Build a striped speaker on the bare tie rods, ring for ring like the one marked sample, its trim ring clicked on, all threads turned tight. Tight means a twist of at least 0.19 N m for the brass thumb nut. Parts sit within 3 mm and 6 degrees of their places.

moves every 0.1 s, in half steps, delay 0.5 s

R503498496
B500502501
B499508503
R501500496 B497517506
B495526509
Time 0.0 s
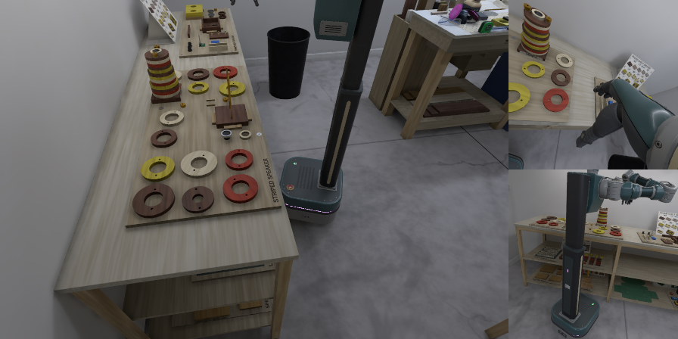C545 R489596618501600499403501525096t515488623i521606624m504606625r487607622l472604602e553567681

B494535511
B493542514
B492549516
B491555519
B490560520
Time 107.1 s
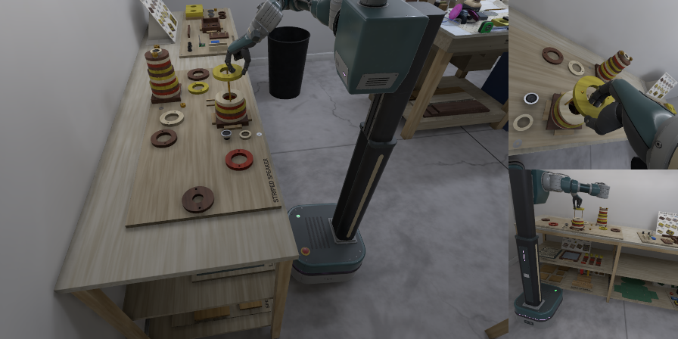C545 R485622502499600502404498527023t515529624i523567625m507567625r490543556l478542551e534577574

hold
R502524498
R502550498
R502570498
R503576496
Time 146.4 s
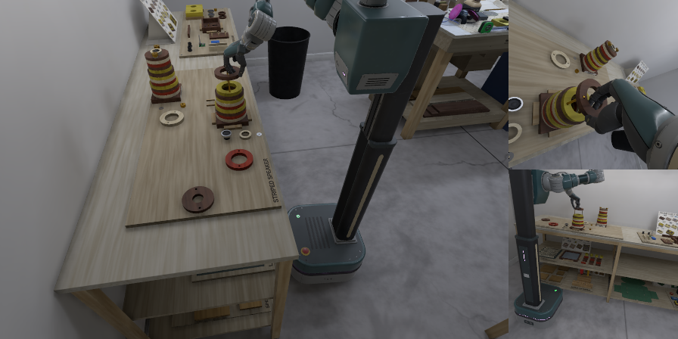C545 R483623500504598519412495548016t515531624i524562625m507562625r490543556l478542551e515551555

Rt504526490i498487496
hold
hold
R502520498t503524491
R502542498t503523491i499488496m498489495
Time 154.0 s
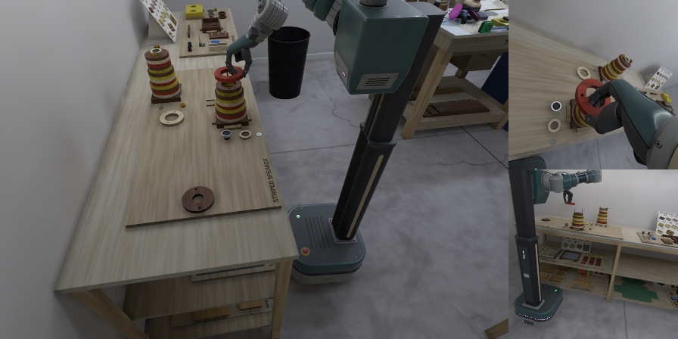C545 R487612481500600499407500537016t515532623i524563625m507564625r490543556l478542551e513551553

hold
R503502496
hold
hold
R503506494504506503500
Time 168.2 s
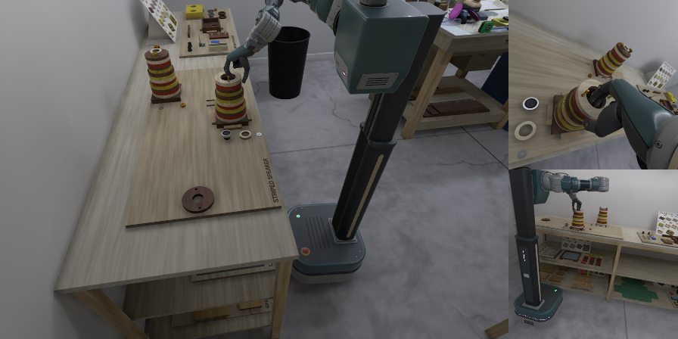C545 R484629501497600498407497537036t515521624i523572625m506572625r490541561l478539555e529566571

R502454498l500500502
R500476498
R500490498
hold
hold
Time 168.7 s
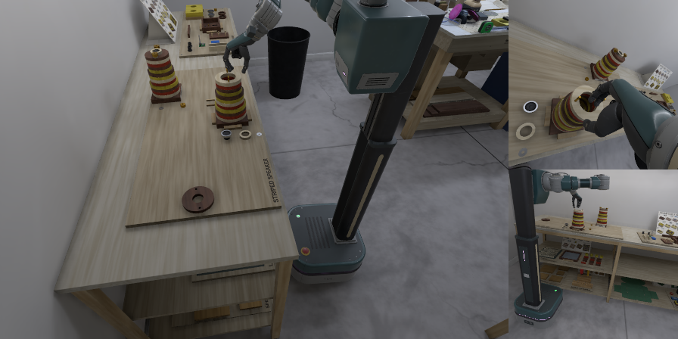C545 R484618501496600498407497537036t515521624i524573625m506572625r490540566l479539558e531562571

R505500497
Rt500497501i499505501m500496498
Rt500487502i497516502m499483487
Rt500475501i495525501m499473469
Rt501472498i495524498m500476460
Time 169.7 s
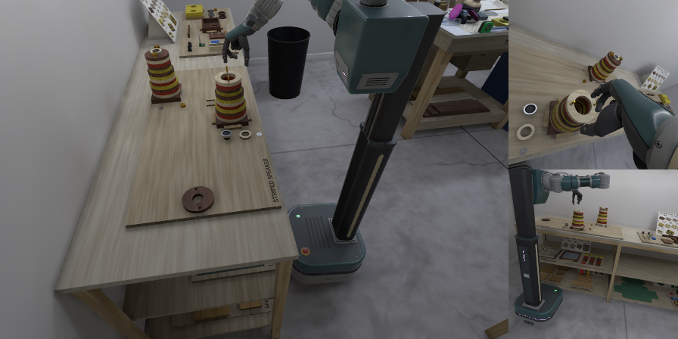C545 R484612501496600498407497537053t514503626i520593627m505550604r490540566l479539560e532560572

R495512467500498500500t500508501i500491500m500501498
R488526433502496500500t500511501i500488500
R482540402502494500500t500513501i500490500
R478546386500492500500i500490500e400498409
R479548380500492498500i500488500e404506395
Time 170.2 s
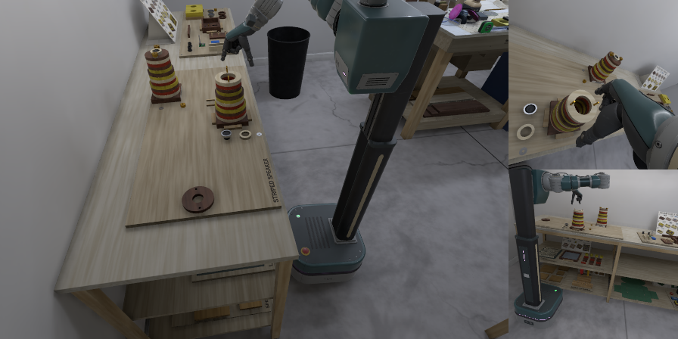C545 R484612501497600498407497537070t515488623i515603625m506543575r490540566l479539560e532560572

R481548382500492500500t500503498e415516388
R481548382500490500500t500508499i500496500e428526386
R479548382500490500500t500510500i500498500e440530386
R477548379500492500500t500502500i500496500e450530386
R477550379500492500500t500513499i501483497m500500498r500500498l500500498e462530389
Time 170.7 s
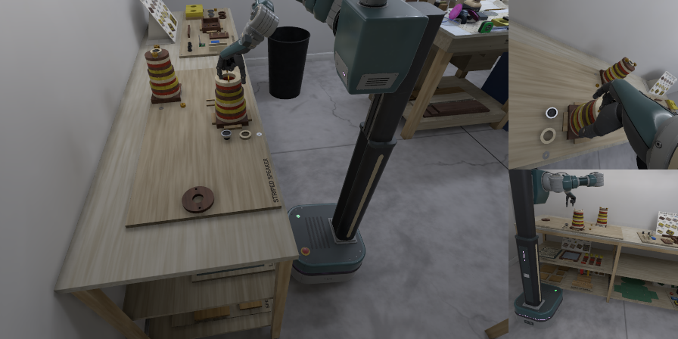C545 R479621480497600499405498532046t515503626i516586626m506544575r490540566l479539560e513558556

R479548380498490500500t500503500i499500500m500500499r500500501l501500500e472536389
R479548382500490500500t499503500r500500501e481538394
R477548381500492500500t500498500m500500501r500500501l500500501e488540391
R477550381500492500500t500499500e496542390
R477546379498490502500i500501500
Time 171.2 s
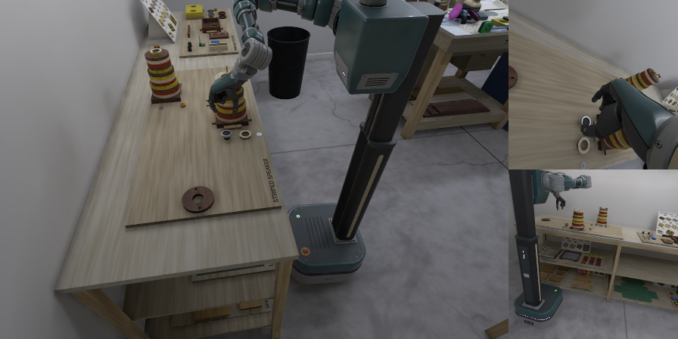C545 R473634448499600500403499525034t515511625i516577625m506544575r490540566l479539560e495563525

R479550380500490502500e517584401
R477546383498492500500e530614409
R479550394498492500500e543618415
R484552427e544596436
R492552460e536574461
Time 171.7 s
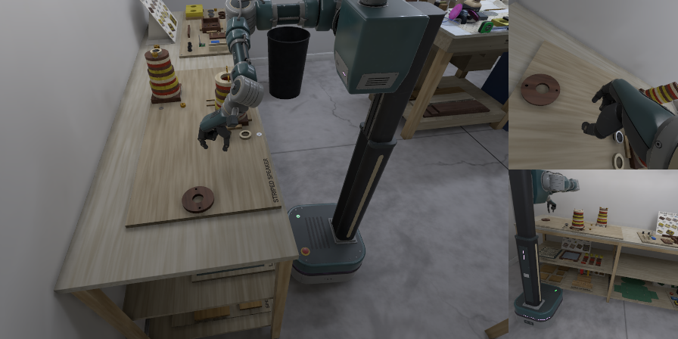C545 R467647417500600500401500517031t515515624i515578625m506543574r490540566l479539560e490573495

R496532489500498502500e520544485
R498512502
hold
hold
hold
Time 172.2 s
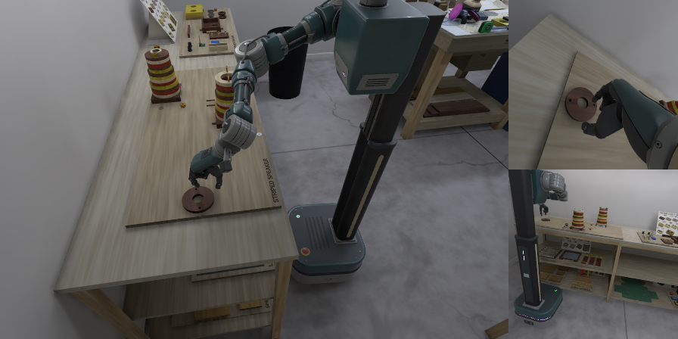C545 R462661391501600500401501511031t515515624i515578625m506544574r490540566l479539560e499597471

hold
hold
R502498502
hold
hold
hold
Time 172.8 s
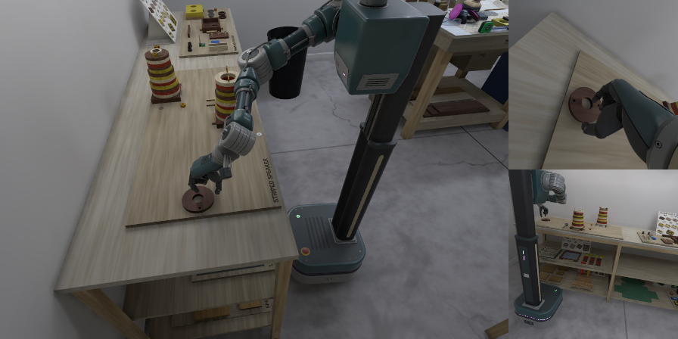C545 R461664391500600500400500510031t515515624i515578625m506544574r490540566l479539560e501603469

R502518502
R501534504
R502538502e515532496
R502530500t500503500i500497500e517532496
R504528501t500509500i500491500
R502524500t500502500i500496500
R500516500t500511498i501489498m500500499r500500499l500500499
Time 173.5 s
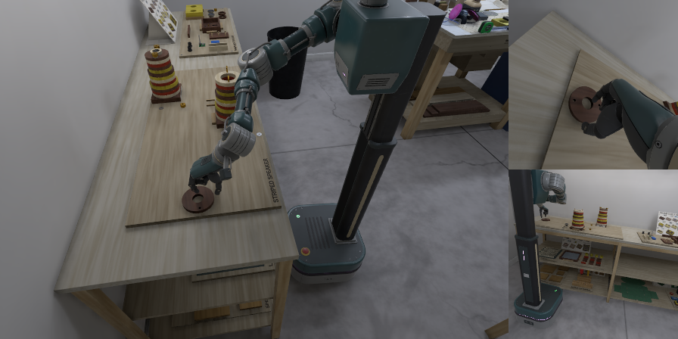C545 R461667391500600500400500510031t515515624i515578625m506544574r490540566l479539560e502604469

R502506500t500501500i500497500m499500500r499500500l501500500
Rt500503500i500496500r499500500
Rt500504500i500495500
Rt502519495i503480494m500500498r500500498l500500498
Rt503533488i505468487m501500497r501500497
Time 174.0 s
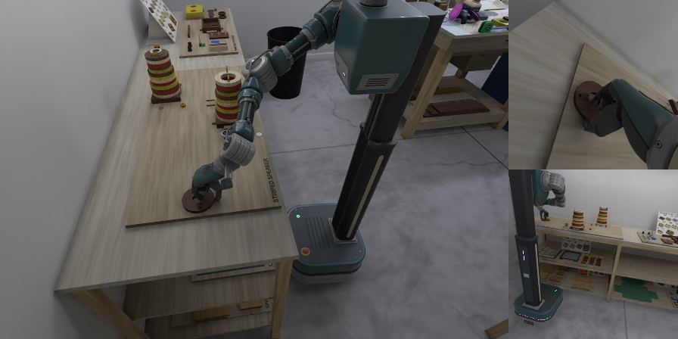C545 R461674391500600500400500510023t515520624i515572625m506544574r490540566l479539560e505610469

R502494502t503535486i505467485m501500497l501500497
R502464502t503536486i505466485m500500497r500500497l501501497
R503432507t504535486m500500497r500500497
R508408529500502500500t505533487i503467485m500500497l500500498
R514400559500504500500t506529489i504471488m500500497r500500497l500500498e462462565
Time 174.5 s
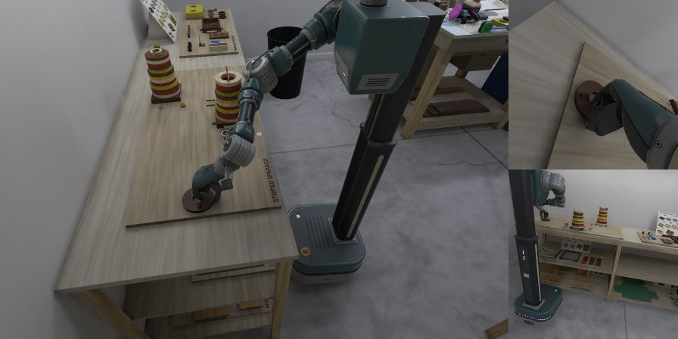C545 R461675391500600500400500510015t516525624i516567625m506543573r490540565l479539559e505610469

R518402584500504500500t505524492i503476491m500500497l500500498e459458583
R520408598500504500500t504521494i502479493m500500497r500501497l500501498e460444593
R521410602500504500500t502518495i503483495m500500497l500501498e468440594
R521410602502504498500t501516496i501484496m500501498r500501498l500501498e480450596
R521410602502504498500t501514496i502486496m500501498r500501498e487446591
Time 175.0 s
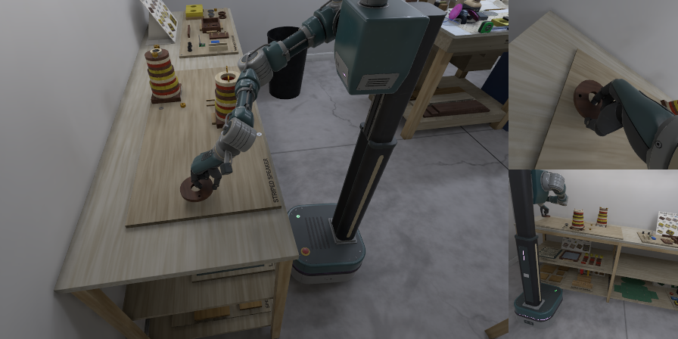C545 R462660395500600500401500511014t514526624i517567625m506543568r490540561l479540555e501606473

R521412602502504498500t501515496i502485496m500501499l500501499e491424592
R521414604502506498500t501516496i503484495m500501499r499501499e498396599
R522420608502506498500t501518495i503481494r499502499
R524432615t501520494i503479493
R526448623502504498500t501522494i503478493
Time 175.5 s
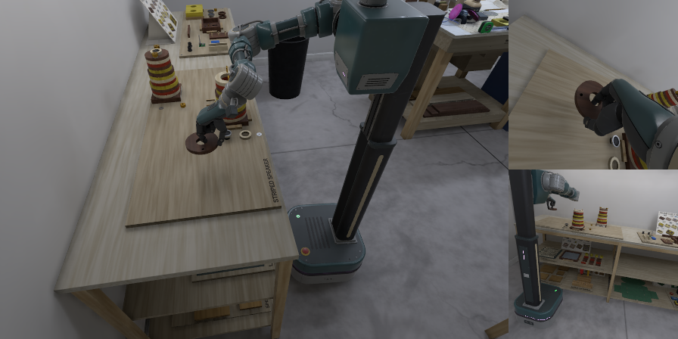C545 R467636420500600499401500514015t516526624i515567625m506544564r490541557l478541552e493593497

R525466629502506498500t502523493e556422628
R527482631t502522493e572430630
R529490632500506498500t502521494i504479493e586476630
R529498630t501520494e597514623
R525500629500504500500t501519495i503480494e614512618
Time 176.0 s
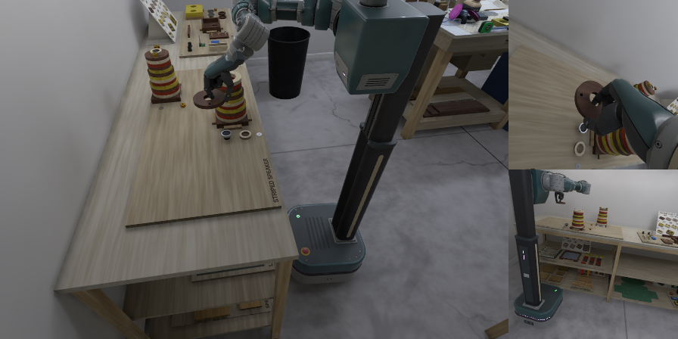C545 R472616449499600499402499518016t516526624i515567625m506545563r490543556l478542551e494575524

R524502623502504500500
R520512596502504500500
R515522563
R508524529
R503518507t501518495i503482494
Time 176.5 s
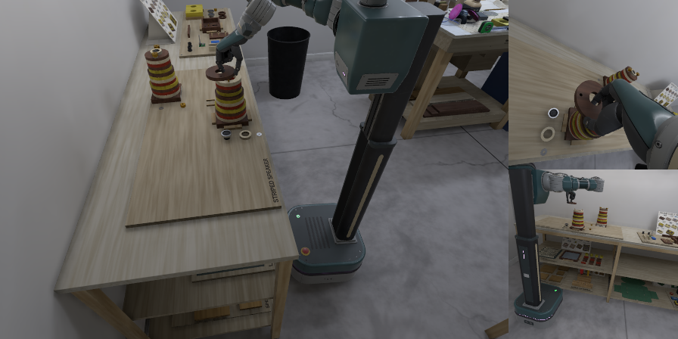C545 R479612484500600499403500522015t516526624i516567625m506545563r490543556l478542551e513567557

R500510498t501517495
R503502496500502500500i503483495
hold
R504498499500500500500t501519495i503481494
Rt501520494i503480493
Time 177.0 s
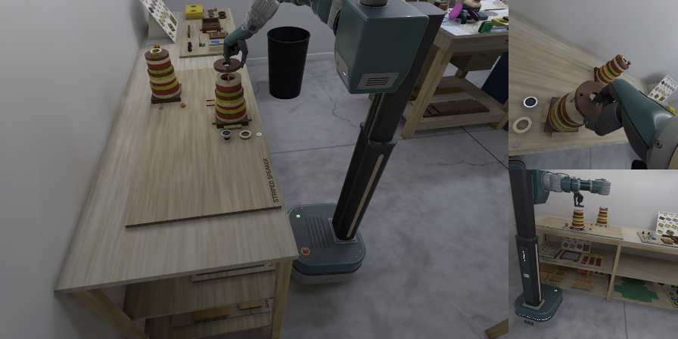C545 R483616504500600500403500524016t516526624i515567625m506545563r490543556l478542551e535571575

Rt501521494
hold
hold
R503498494i503479493
hold
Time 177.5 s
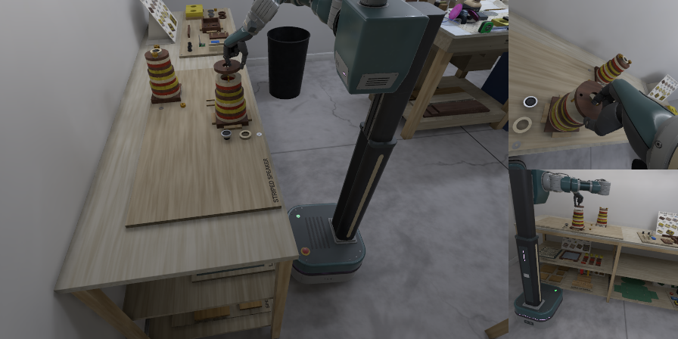C545 R483617503500600500403500525016t516525624i515567625m506545563r490543556l478542551e535571575

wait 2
R501510496502498502500i503480494
R501520494501498504500
R503522494
R503514496502500502500t501519495i503481494
R503508496
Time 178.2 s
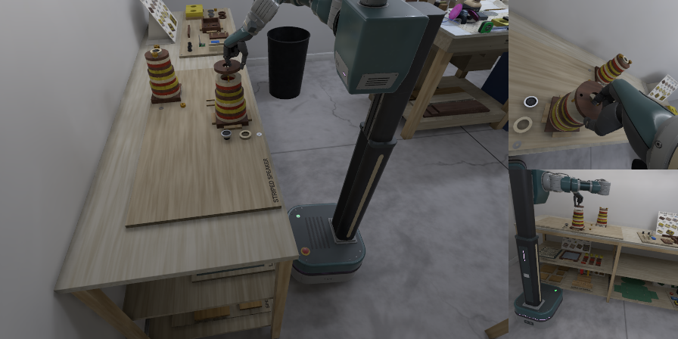C545 R483617503500600500403500525016t515525624i515567625m506545563r490543556l478542551e535571574

Rt501518495i503482494
Rt501517495
R502498498i503483495
Rt501518495i503482494
R502500498498500500500t501520494i503481494
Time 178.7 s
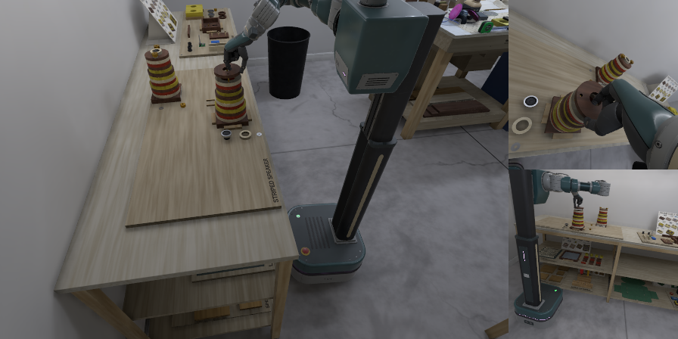C545 R482621503498600501403498524016t515526624i515567625m506545563r490543556l478542551e534573574

R504504499t501521494i503479493
R504506501498500500500t502522494
R502506498t502521494
hold
R501500494
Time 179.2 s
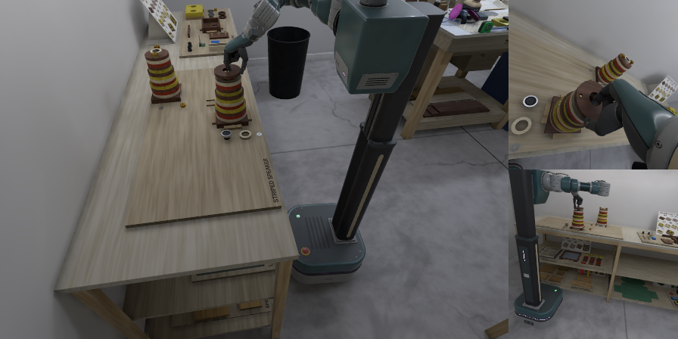C545 R482622503498600501403498524016t515525624i515567625m506545563r490543556l478542551e534573574

Rt502520494i503481494
R502500500
hold
R506500501
hold
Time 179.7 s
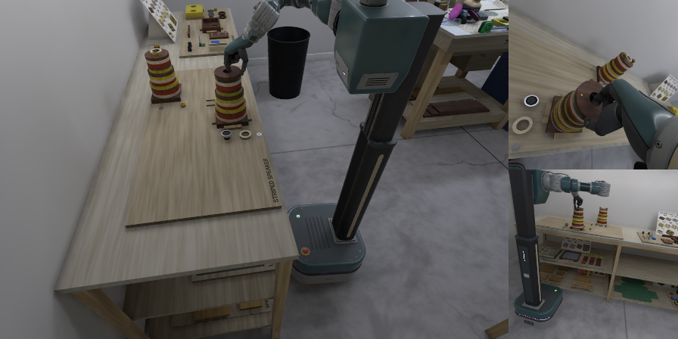C545 R482623503499600500403499524016t515525624i515567625m506545563r490543556l478542551e535574575

R505500495
R503502494
R501504496
hold
hold
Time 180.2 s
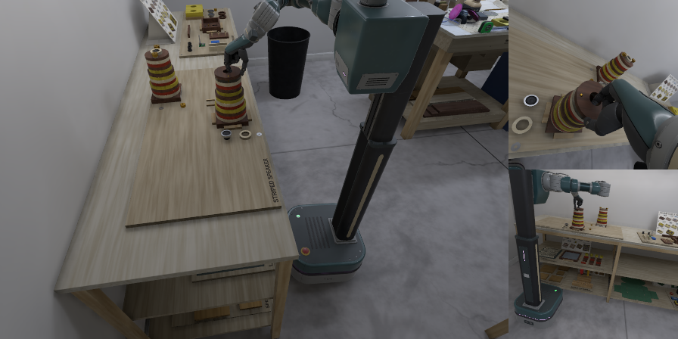C545 R483623503499600500403499524016t515526624i515567625m506545563r490543556l478542551e535574575

hold
R502506498t501510498i502490498
R502512498t500501500i500499500
R502510498t500499500i500501500
Rt500498500i500501500
Rt500498500i500502500
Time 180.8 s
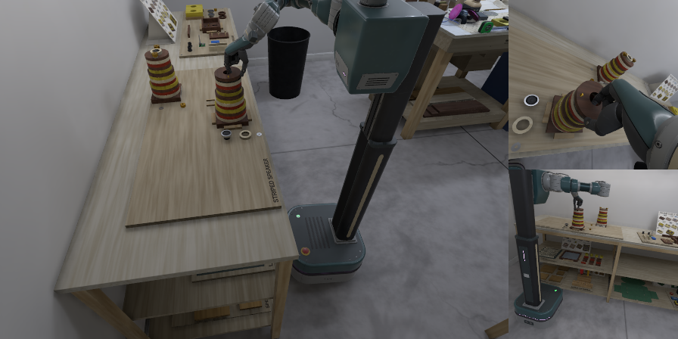C545 R482624503499600500403499524016t515526624i515567625m506545563r490543556l478542551e535574575

Rt500498500i500502500
Rt500494500i500507500m500499504r500498504l501498502
Rm500498507r500499504l500499503
Rm500499508r500498507l501498506
Rm500500507l500500504
R503494496m500500505r500500504l500500502
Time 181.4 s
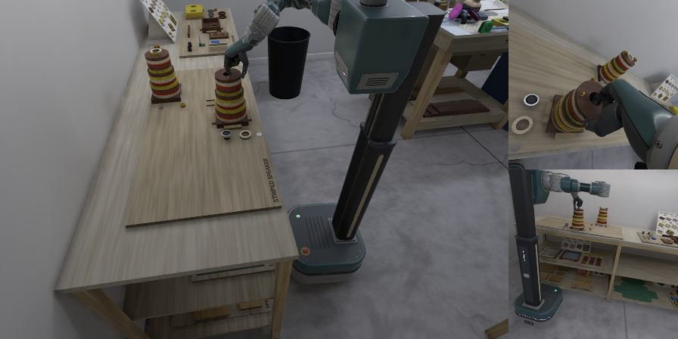C545 R482626503498600500403499524020t515523624i515570626m506545563r490543556l478542551e535575575

R503468496r500500502l500500502
R502440498r500500502
R504430499
R504440499r500500502l500500501
R502464498
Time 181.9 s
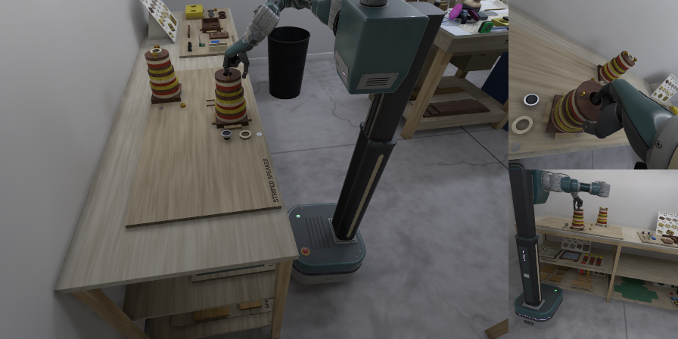C545 R482626503499600500403499524028t515517624i515576626m506544572r490541563l478540557e535575575

R501486496
hold
Rr500499500l501499501
B500499501
B498495507
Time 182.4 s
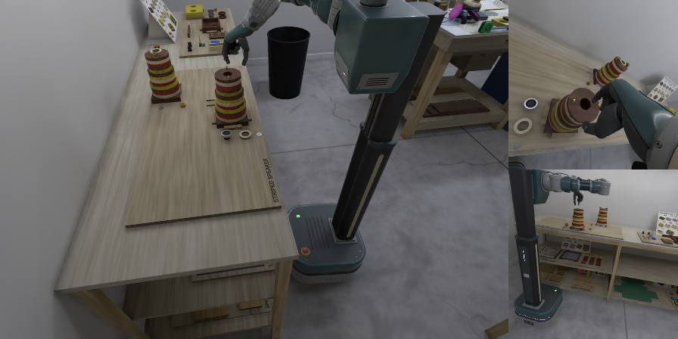C545 R483612503498600500403498524028t515517624i515576626m506543574r490541566l478540558e535571575

B496487519
B493478533
B490469545
B488461555
B487456564
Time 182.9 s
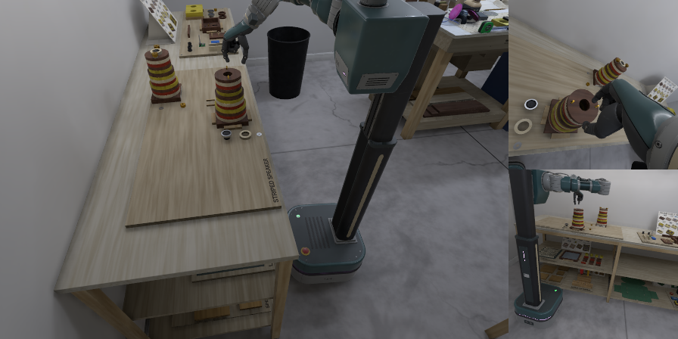C545 R482612503498600500403499524028t515517624i515576626m506543574r490540566l479539560e535570574

B487453569
B487452570
B487453568
B487456564
B488461558
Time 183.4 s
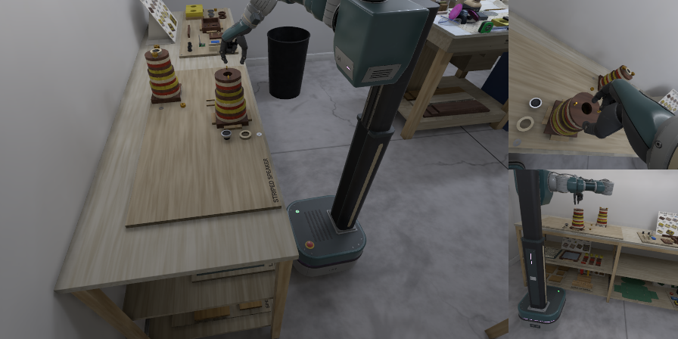C545 R481612501498600499400499509028t515517624i515576626m506543574r490540566l479539560e524570579

B490467548
B493475536
B495484523
hold
hold
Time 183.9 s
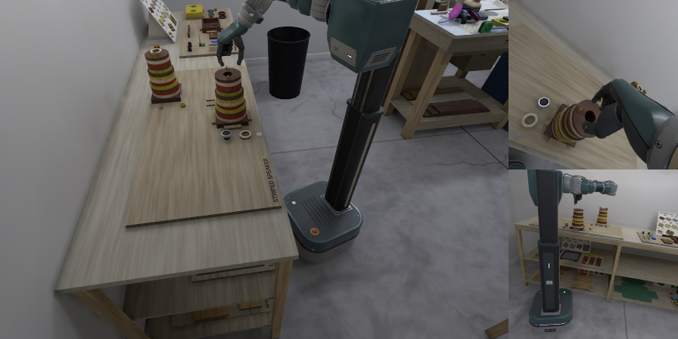C545 R478612497499600499401499484028t515517624i515576626m506543574r490540566l479539560e500570583

hold
Ri500501500 B500499501
Rt500493501i500509501
Rt500483502i500519501
Rt500475499i500522499
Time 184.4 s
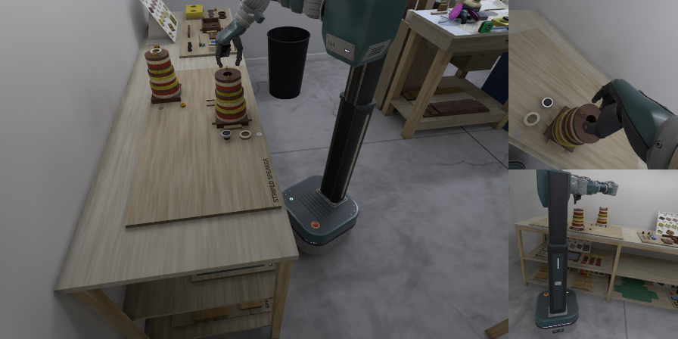C545 R477612496499600499403499475028t515517624i515576626m506543574r490540566l479539560e488570583

Rt501478498i501520497
hold
hold
hold
Rt500499500
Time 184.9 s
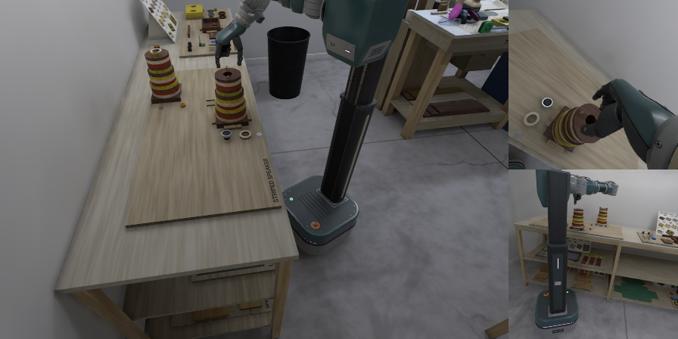C545 R477612496499600499403499475046t514506626i515590627m506543574r490540566l479539560e489570584

R485500506500506500500t500510501i500495501
R451502515500518500500t500515501i500489502
R417512526500528500500t500513501i500489501
R394524535500538500500t500509501i500488497
R385540540500542500500t500503499i500489491
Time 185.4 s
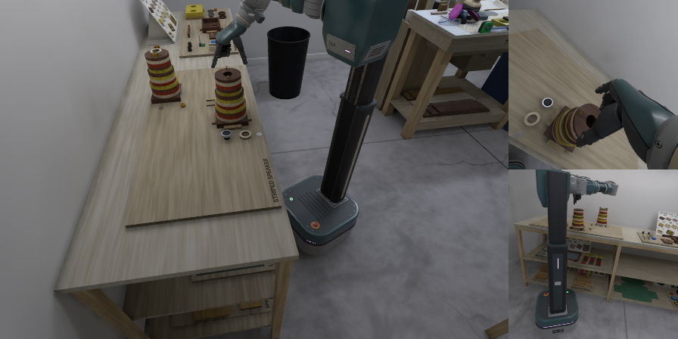C545 R477612496499600499403499475071t515488623i516606624m506543574r490540566l479539560e489570584

R385554538500544500500t500500497i500494494
R392566535500542502500t500504493i499497494e488516482
R398576532500542502500e484516473
R401580530500542502500t500504493
R400582532500542502500t499502499i500498500
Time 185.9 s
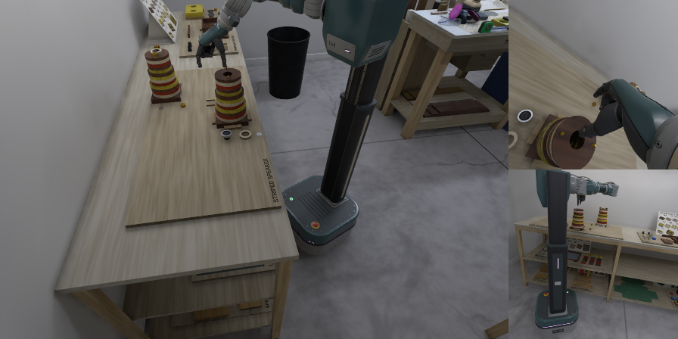C545 R458615502499600499400499497048t515504626i516590624m506543574r490540566l479539560e490572585

R400582532500542502500t498500500i501500500
R400580532500542502500t499501498
R405580530500542502500t500501497i500501500
R411582527500540502500e474538417
R430580520500532502500e479536420
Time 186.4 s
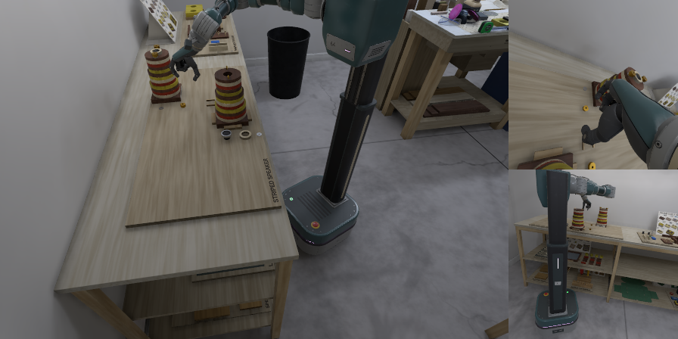C545 R429635511500600500406500535040t516509618i515584616m506543574r490540566l479539560e486577579

R460570510
R485550504500504502500
R500522500
hold
hold
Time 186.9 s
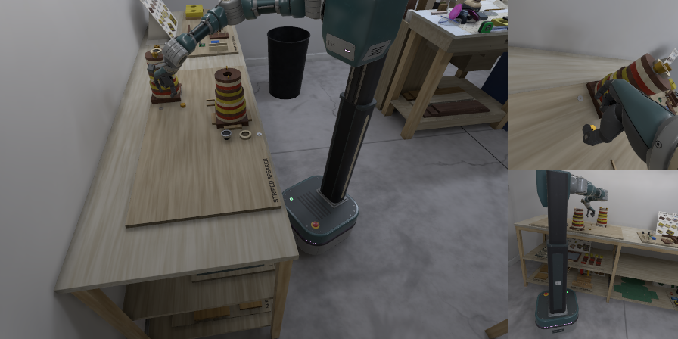C545 R404657520501600500425501567039t515510616i515584616m506543574r490540566l479539560e480586563

hold
hold
hold
hold
R505498497
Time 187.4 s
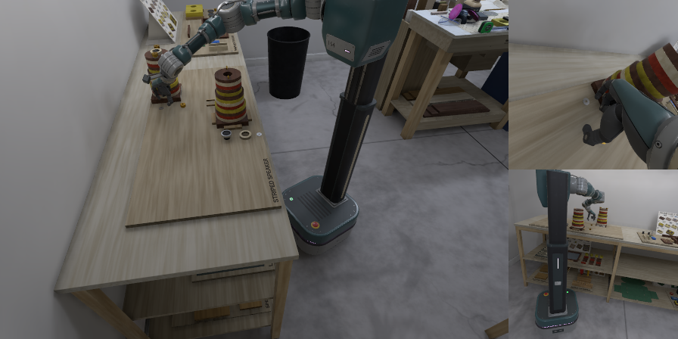C545 R400666521500600500428500570039t515510615i515584616m506543574r490540566l479539560e479591556

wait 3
R500520500
R498540500
R498544500
R500534498
R504524501
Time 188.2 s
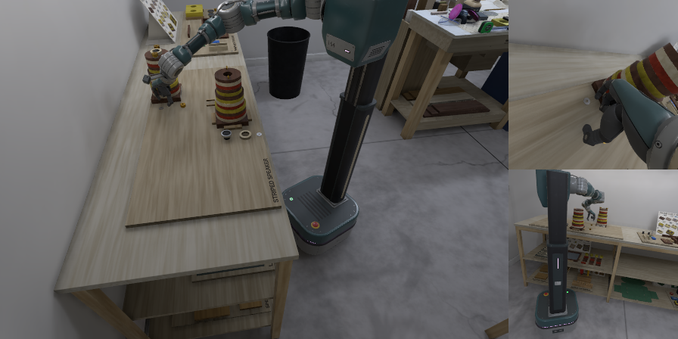C545 R400666521500600500428500570039t515510615i515584616m506543574r490540566l479539560e479591555

R504516501
hold
hold
R505502491
R509500483
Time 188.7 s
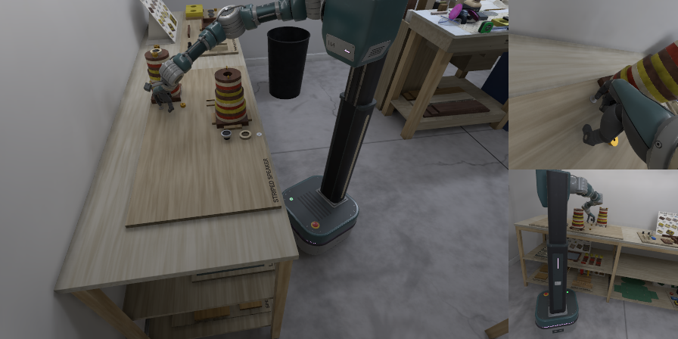C545 R399674521500600500428500570039t515510615i515584616m506543574r490540566l479539560e479595552

R509500477
R510500475
R512500473
R512498473
R512498473t501499500
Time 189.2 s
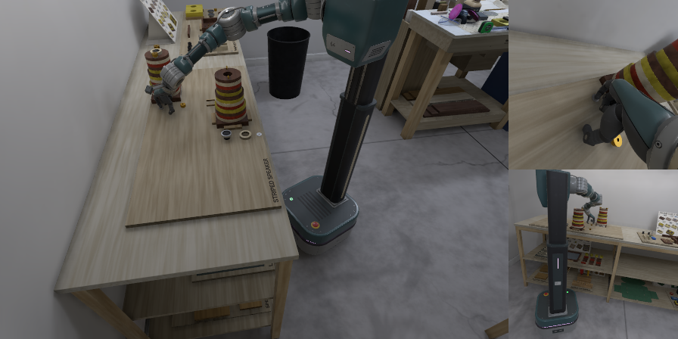C545 R399676521500600500428500570039t515510615i515585616m506543574r490540566l479539560e479597551

R509496477t501502496i500497496
R503484490500498500500t501507491i501492491e495488493
R495472503500492500500t502511492i502488492
R485470518502480500500t502511495i502490495
R480476527500472500500t500503499i500497498r500500499l500500499
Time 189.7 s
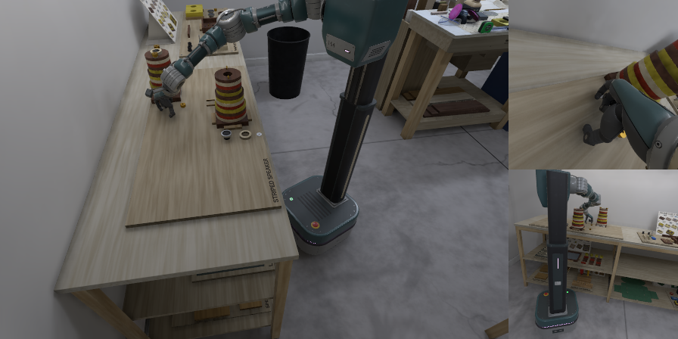C545 R401676514500600500428500570039t514510615i515584616m506543574r490540566l479539560e479597548

R478480529500470500500i500498500r500501500l500501500
R478480525500472502500t500501499i500498500l500501500
R488488514500482502500t501502499l500500501
R497494506
Rt500507498i501492497m500500499r500500498l500500499
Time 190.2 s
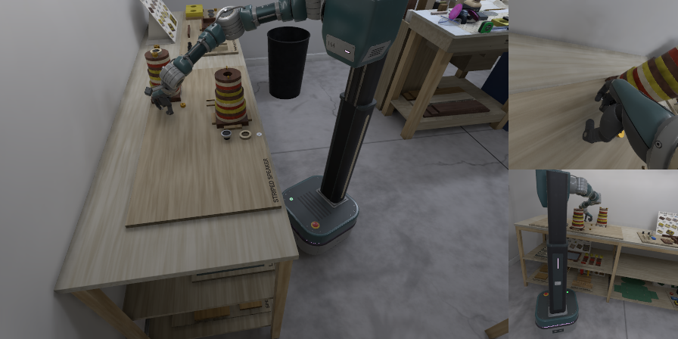C545 R400672513500600500424500564023t517520607i517573608m506543574r490540566l479539560e478594549

Rt500501500i500500501m500500501r500499500l501500500
R504498501500502500500i500500501
R503498505500512500500t500495504i499506504m500500501r500500501
R505498509500524500500t499490508i499511507
R505498509500530500500t498487509i498514509
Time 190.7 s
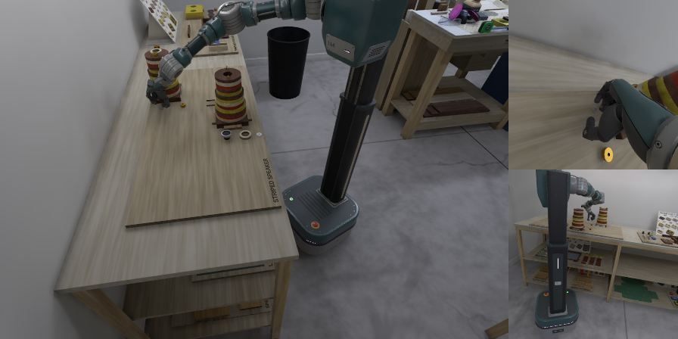C545 R395669518500600500413500549019t517522606i517570607m506543574r490541566l478539560e479592556

R503498510500530500500t497488508i498512507
R503498510500530500500i499508503
R504498513500530500500
R504496511500530500500
R503496510502528500500t501499500
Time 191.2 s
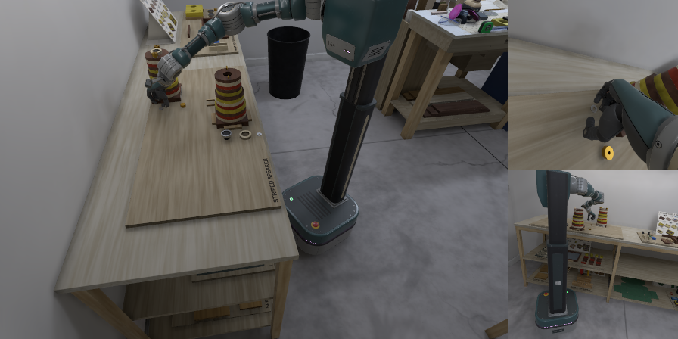C545 R395669519500600500417500556022t517521609i517572611m506543574r490540566l479539560e479593554

R503500505502516500500
R504504501
hold
R504500501500500500500
R504498501
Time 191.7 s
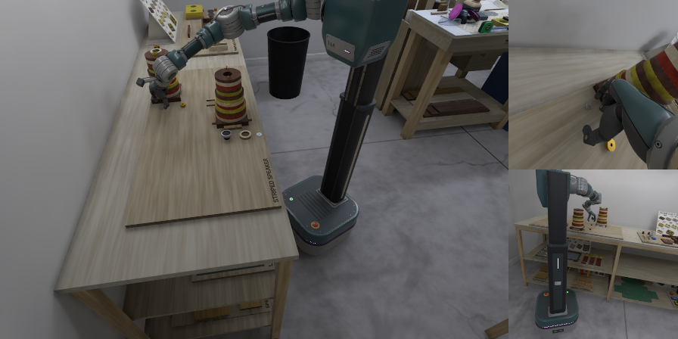C545 R395669522500600500436500577040t514509617i515585617m506543574r490540566l479539560e478594548

hold
hold
hold
hold
R504496501
